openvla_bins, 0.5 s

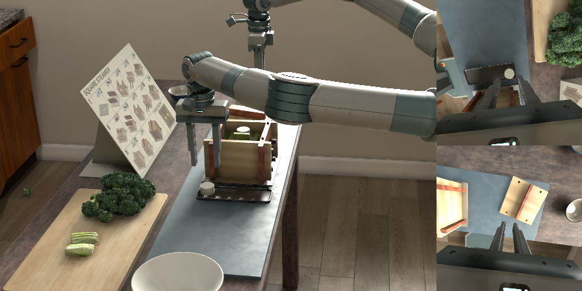R 129 -197 2246, 5 90 44, 20 -44 88, 20. L -33 40 1901, 5 90 44, -98 -4 21, 49. Base. Camera 976, -5 -90 -44

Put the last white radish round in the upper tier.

128 128 128 128 128 128 40 129 148 138 128 128 128 99 128 128 128
